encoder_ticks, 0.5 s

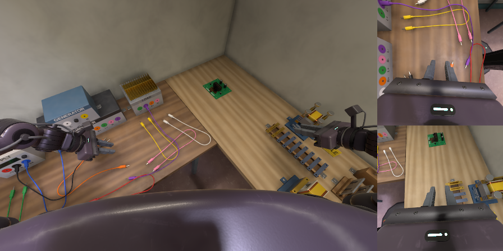R joints 39 120 -82 119 -2 18 76, 384 -455 988, 65 30 -70, 42 -91 0, 24. L joints 36 91 -64 114 -43 11 44, 385 312 898, 19 -46 -87, -92 -38 0, 24. Torso joints 780. Base. Camera 122 -4 1476, 53 -3 -85, -6 -100 0
2493,3412,1113,3404,2030,2255,2912,24,2458,3081,1321,3348,1554,2177,2548,24,780,0,0,2048

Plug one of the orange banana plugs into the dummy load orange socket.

2493,3411,1113,3404,2030,2255,2912,24,2413,3063,1287,3317,1554,2210,2368,24,780,0,0,2048
